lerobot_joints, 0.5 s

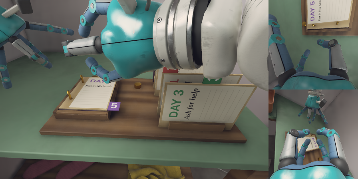R joints 34 14 -54 125 18 -50 117, 347 125 177, 39 89 -23, 89 -43 -13, 30, tips 0 -21 123, 21 0 123, 0 22 123, -21 0 123. L joints 58 90 -67 130 -107 46 -70, 425 301 112, 41 -30 -86, -64 -77 -3, 31, tips 0 23 123, 96 0 108, 0 -22 123, -96 0 108. Torso joints 402. Base. Head 12 34. Camera 164 18 233, 82 17 -55, 20 -98 0
{"right_j1.pos": 34.1, "right_j2.pos": 13.7, "right_j3.pos": -53.8, "right_j4.pos": 124.6, "right_j5.pos": 18.1, "right_j6.pos": -49.9, "right_j7.pos": 117.5, "right_grip.pos": 24, "right_thumb_x.pos": 0.0, "right_thumb_y.pos": -21.2, "right_thumb_z.pos": 122.7, "right_index_x.pos": 21.0, "right_index_y.pos": 0.0, "right_index_z.pos": 122.9, "right_middle_x.pos": 0.0, "right_middle_y.pos": 22.5, "right_middle_z.pos": 123.1, "right_ring_x.pos": -20.7, "right_ring_y.pos": 0.0, "right_ring_z.pos": 122.7, "left_j1.pos": 57.5, "left_j2.pos": 90.0, "left_j3.pos": -67.1, "left_j4.pos": 129.8, "left_j5.pos": -106.6, "left_j6.pos": 45.6, "left_j7.pos": -69.6, "left_grip.pos": 25, "left_thumb_x.pos": 0.0, "left_thumb_y.pos": 22.7, "left_thumb_z.pos": 123.3, "left_index_x.pos": 96.3, "left_index_y.pos": 0.0, "left_index_z.pos": 108.3, "left_middle_x.pos": 0.0, "left_middle_y.pos": -22.1, "left_middle_z.pos": 122.8, "left_ring_x.pos": -96.3, "left_ring_y.pos": 0.0, "left_ring_z.pos": 108.3, "t1.pos": 401.7, "forward.pos": 0.0, "left.pos": 0.0, "turn_left.pos": 0.0, "pan.pos": 11.5, "tilt.pos": 33.5}

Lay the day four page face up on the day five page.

{"right_j1.pos": 57.4, "right_j2.pos": 37.6, "right_j3.pos": -53.6, "right_j4.pos": 121.3, "right_j5.pos": 58.0, "right_j6.pos": -36.0, "right_j7.pos": 96.8, "right_grip.pos": 23, "right_thumb_x.pos": 0.0, "right_thumb_y.pos": -21.3, "right_thumb_z.pos": 122.7, "right_index_x.pos": 21.2, "right_index_y.pos": 0.0, "right_index_z.pos": 122.9, "right_middle_x.pos": 0.0, "right_middle_y.pos": 21.2, "right_middle_z.pos": 123.1, "right_ring_x.pos": -20.9, "right_ring_y.pos": 0.0, "right_ring_z.pos": 122.7, "left_j1.pos": 57.4, "left_j2.pos": 89.8, "left_j3.pos": -67.1, "left_j4.pos": 129.7, "left_j5.pos": -106.8, "left_j6.pos": 45.5, "left_j7.pos": -69.6, "left_grip.pos": 25, "left_thumb_x.pos": 0.0, "left_thumb_y.pos": 22.6, "left_thumb_z.pos": 123.2, "left_index_x.pos": 97.4, "left_index_y.pos": 0.0, "left_index_z.pos": 108.2, "left_middle_x.pos": 0.0, "left_middle_y.pos": -22.4, "left_middle_z.pos": 122.9, "left_ring_x.pos": -97.4, "left_ring_y.pos": 0.0, "left_ring_z.pos": 108.2, "t1.pos": 403.0, "forward.pos": 0.0, "left.pos": 0.0, "turn_left.pos": 0.0, "pan.pos": 11.5, "tilt.pos": 33.5}
